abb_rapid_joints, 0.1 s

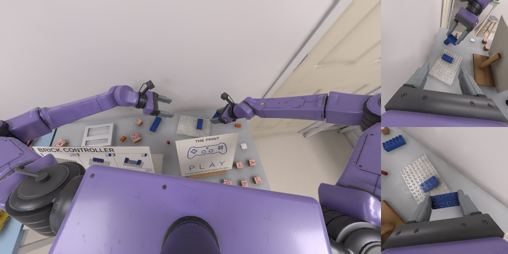R joints 104 36 43 106 86 18 -4, 500 -78 96, 24 50 -83, 90 -43 0, 62. L joints 61 77 98 121 103 39 -61, 456 159 192, 26 -75 -61, -95 -32 0, 72. Torso joints 793. Base. Head 8 64. Camera 112 9 728, 43 6 -90, 14 -99 0
T_ROB_R: MoveAbsJ [103.7,36.1,42.6,105.9,86.1,17.9,-4.2], vmax, fine, tool0;
T_ROB_R: g_MoveTo 62.3;
T_ROB_L: MoveAbsJ [61.1,77.2,98.2,120.6,103.5,38.5,-61.2], vmax, fine, tool0;
T_ROB_L: g_MoveTo 72.3;
Set_torso [793.2];
Set_base [0.0,0.0,0.0];
Set_head [8.1,64.1];

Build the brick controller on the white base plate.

T_ROB_R: MoveAbsJ [97.7,30.8,51.4,100.4,98.9,24.7,-27.4], vmax, fine, tool0;
T_ROB_R: g_MoveTo 52.3;
T_ROB_L: MoveAbsJ [61.0,77.1,98.3,120.5,103.6,38.5,-61.3], vmax, fine, tool0;
